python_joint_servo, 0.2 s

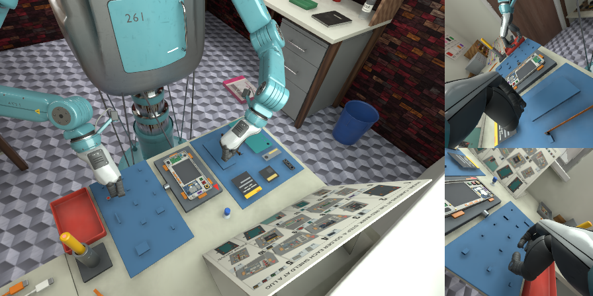R joints -3 49 -32 127 4 -65 55, 357 -251 41, 0 0 -100, 100 -1 0, 5, tips 18 33 106, 18 61 108, 7 44 74. L joints 40 25 -51 89 66 -66 -46, 440 65 51, 0 0 -100, -9 100 0, 0, tips 21 -44 80, 17 -47 124, 6 -44 74. Torso joints 320. Base. Camera 761 -257 641, -47 42 -77, 58 81 9
right.servo_j([-0.047, 0.849, -0.554, 2.218, 0.062, -1.126, 0.956])
right.gripper.move(0.005)
right.move_thumb(0.018, 0.033, 0.106)
right.move_index(0.018, 0.061, 0.108)
right.move_middle(0.007, 0.044, 0.074)
left.servo_j([0.691, 0.444, -0.882, 1.554, 1.156, -1.146, -0.805])
left.gripper.move(0.000)
left.move_thumb(0.021, -0.044, 0.080)
left.move_index(0.017, -0.047, 0.124)
left.move_middle(0.006, -0.044, 0.074)
torso.move(0.320)
base.move(0.000, 0.000, 0.000)

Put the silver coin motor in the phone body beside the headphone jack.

right.servo_j([-0.080, 0.926, -0.509, 2.198, 0.117, -1.044, 0.958])
right.move_thumb(0.018, 0.032, 0.106)
left.move_index(0.017, -0.047, 0.125)
